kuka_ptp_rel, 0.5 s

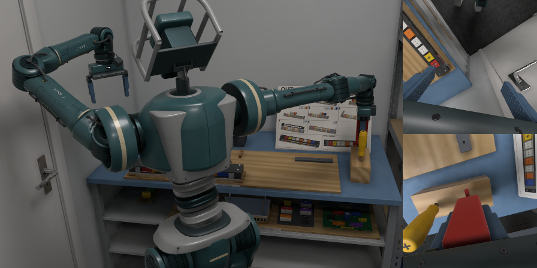R joints 76 110 -96 47 -73 78 -109, 73 -807 161, 1 -2 -100, 69 -72 2, 42. L joints 128 30 -97 96 -56 98 -114, 404 103 417, 0 0 -100, 0 100 0, 110. Torso joints 485. Base. Camera -1012 506 836, 82 -44 -38, -49 -87 -6

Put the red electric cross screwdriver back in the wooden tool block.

R: PTP_REL {A1 0.18, A2 -0.21, A3 -0.42, A4 -0.40, A5 0.21, A6 -0.13, A7 -0.25}
R: GRIP(57.8)
L: PTP_REL {A1 0.00, A2 -0.07, A3 0.00, A4 -0.03, A5 0.00, A6 -0.01, A7 0.03}
